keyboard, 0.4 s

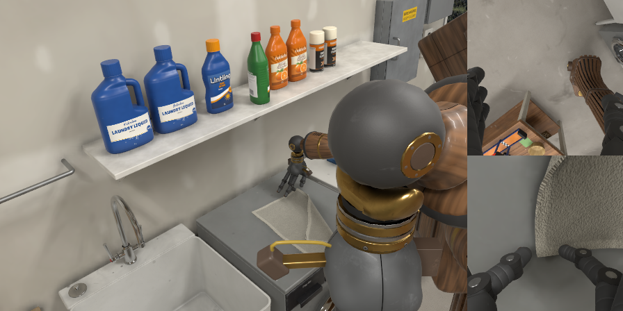R 205 1099 1574, 0 100 0, -80 0 -59, 30, tips 0 -25 145, 23 101 131, 0 23 147, -23 103 129. L 93 368 248, 0 100 0, 10 0 99, 126, tips 0 76 145, 23 -74 147, 0 -74 147, -23 -74 147. Camera 1129, -5 50 87, 100 10 0

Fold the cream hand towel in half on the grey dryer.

R> f9 w1
